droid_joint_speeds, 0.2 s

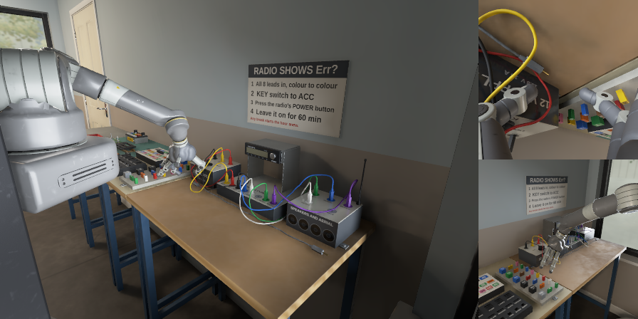R joints -52 82 -63 102 -47 -62 30, 706 83 915, 42 11 -90, -23 97 1, 63, tips 0 -44 170, 30 123 158, 0 43 172, -30 125 157. Torso joints 922. Base. Camera -264 -507 1323, 90 32 -29, 33 -94 1

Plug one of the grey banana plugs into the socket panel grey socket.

[-0.02, 0.07, 0.12, 0.08, 0.45, 0.24, 0.09, 0.58, 0.000, 0.000, 0.000, 0.000, 0.000, 0.000, 0.000, 0.000, 0.000, 0.000, 0.000, 0.000, -0.006, 0.000, 0.000, 0.00]
